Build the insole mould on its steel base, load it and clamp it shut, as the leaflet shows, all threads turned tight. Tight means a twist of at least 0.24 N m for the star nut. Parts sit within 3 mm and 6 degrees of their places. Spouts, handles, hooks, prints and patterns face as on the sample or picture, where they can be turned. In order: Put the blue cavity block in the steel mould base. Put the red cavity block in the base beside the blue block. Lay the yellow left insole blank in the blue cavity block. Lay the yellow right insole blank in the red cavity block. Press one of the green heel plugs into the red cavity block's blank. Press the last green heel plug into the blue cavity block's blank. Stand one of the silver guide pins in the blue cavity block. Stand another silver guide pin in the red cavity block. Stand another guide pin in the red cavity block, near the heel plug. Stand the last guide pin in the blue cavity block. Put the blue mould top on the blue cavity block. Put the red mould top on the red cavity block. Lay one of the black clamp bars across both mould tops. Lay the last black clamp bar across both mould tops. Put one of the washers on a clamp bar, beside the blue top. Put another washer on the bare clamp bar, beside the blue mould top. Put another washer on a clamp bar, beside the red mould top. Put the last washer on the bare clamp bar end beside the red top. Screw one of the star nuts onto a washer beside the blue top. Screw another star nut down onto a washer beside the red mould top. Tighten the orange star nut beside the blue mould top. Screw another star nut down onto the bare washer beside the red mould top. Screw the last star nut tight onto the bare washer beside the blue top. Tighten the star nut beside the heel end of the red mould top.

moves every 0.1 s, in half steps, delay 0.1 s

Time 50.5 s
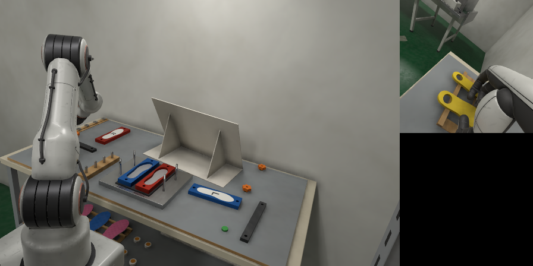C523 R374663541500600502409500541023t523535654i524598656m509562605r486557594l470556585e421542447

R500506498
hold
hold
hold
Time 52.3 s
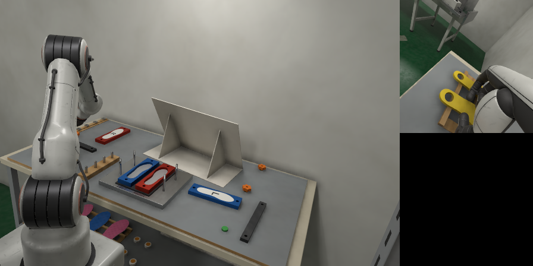C523 R374664541500600502409500541017t524539655i524594657m509561595r486557585l470557577e421542447

hold
R502476499m500501497r499501497l500501497
R505448497
R514418495m500502498r499502498l500501498
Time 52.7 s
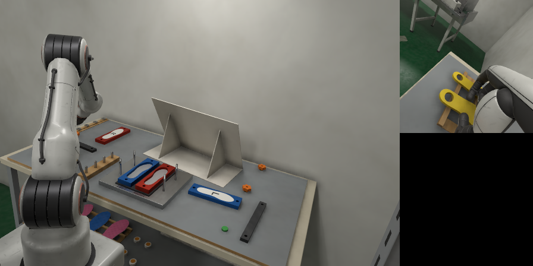C523 R374659541500600502409499541018t525539655i524594657m509562591r486558581l469559573e422540445

R527404490
R547408482m500502498r500502498
R568422475
R585444469
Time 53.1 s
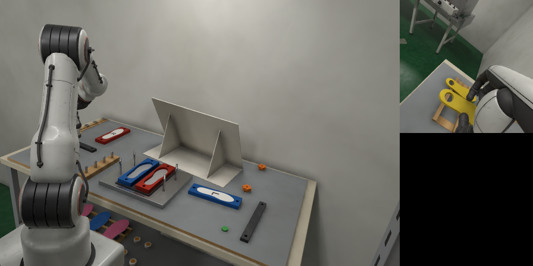C523 R384640538500600503409499541019t525539655i524594657m509564589r486560580l469559572e427533434

R598462468
R605482465
R607494464
R607500464
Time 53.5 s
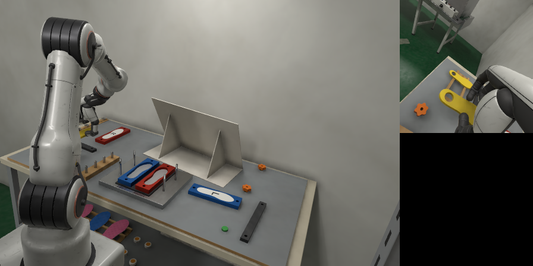C523 R405635530500600503409499541019t525539655i524594657m509564589r486560579l469559572e433529426

R607500464
R607500464
R605500463
R605502463
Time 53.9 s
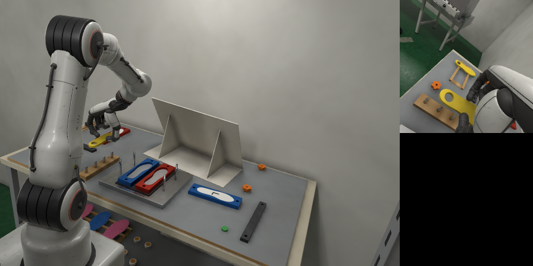C523 R428635523500600503409498541019t525539655i524594657m509564589r486560579l469559572e438528422

R605504463
R607514464
R602526467
R589550470
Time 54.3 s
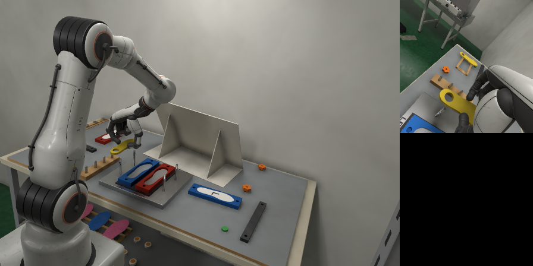C523 R449638515500600503409499541019t525539655i524594657m509564589r486560579l469559572e444528421

R572570474
R545576482
R523564491
R507538496
